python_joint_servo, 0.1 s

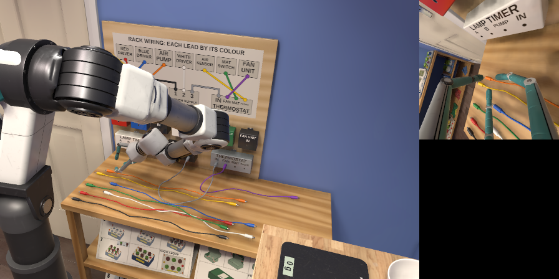R joints 53 34 -102 71 -48 9 -73, 596 27 814, 36 65 -67, -32 -58 -75, 35, tips 0 -23 200, 21 12 199, -22 12 199. Torso joints 514. Base. Camera -521 -507 1629, 86 12 -50, 17 -99 4
arm.servo_j([0.924, 0.590, -1.772, 1.242, -0.845, 0.164, -1.278])
arm.gripper.move(0.035)
arm.move_thumb(0.000, -0.023, 0.200)
arm.move_index(0.021, 0.012, 0.199)
arm.move_middle(-0.022, 0.012, 0.199)
torso.move(0.514)
base.move(0.000, 0.000, 0.000)

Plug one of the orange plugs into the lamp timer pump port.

arm.servo_j([0.824, 0.474, -1.660, 1.051, -0.818, 0.232, -1.404])
arm.gripper.move(0.028)
arm.move_thumb(0.000, -0.017, 0.200)
arm.move_index(0.018, 0.010, 0.199)
arm.move_middle(-0.018, 0.010, 0.199)
